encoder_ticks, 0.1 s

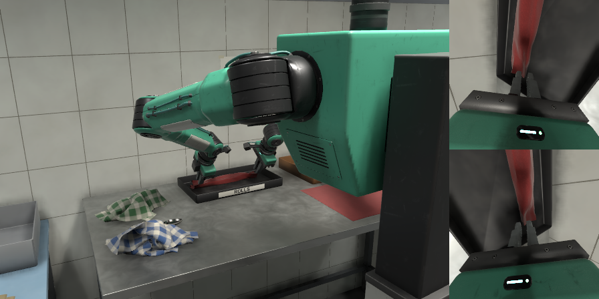R joints 79 30 -111 77 47 -46 -13, 762 -206 53, 57 -2 -82, 82 -4 57, 12. L joints 76 14 -109 67 48 -48 -15, 776 56 54, 58 -4 -82, -82 4 -58, 13. Torso joints 781. Base. Camera -508 642 567, 85 -46 -27, -48 -87 -3
2941,2391,780,2924,2578,1530,1897,12,2918,2212,813,2814,2591,1503,1875,13,781,0,0,2048

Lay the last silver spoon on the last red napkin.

2955,2406,783,2955,2582,1512,1898,12,2931,2227,818,2848,2592,1484,1880,13,781,0,0,2048
